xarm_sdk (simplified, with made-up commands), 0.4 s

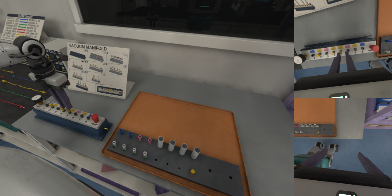R 307 -316 405, 0 0 -100, 0 -100 0, 128. L 331 540 131, 0 0 -100, 14 -99 0, 20. Base. Head 27 42. Camera 144 38 534, 66 34 -67, 45 -89 0
right.set_servo_cartesian([306.9, -315.9, 404.8, -180.0, 0.0, -0.1])
right.set_gripper_position(850)
left.set_servo_cartesian([331.1, 540.4, 131.3, -179.9, -0.2, 7.9])
left.set_gripper_position(136)
base.move(0.0, 0.0, 0.0)
head.move(26.9, 42.0)

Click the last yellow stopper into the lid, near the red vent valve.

right.set_servo_cartesian([307.0, -316.1, 404.7, -180.0, 0.0, -0.1])
left.set_servo_cartesian([313.1, 452.7, 144.8, -180.0, 0.0, 7.8])
left.set_gripper_position(162)
base.move(0.0, -0.1, 0.0)
head.move(27.0, 42.0)
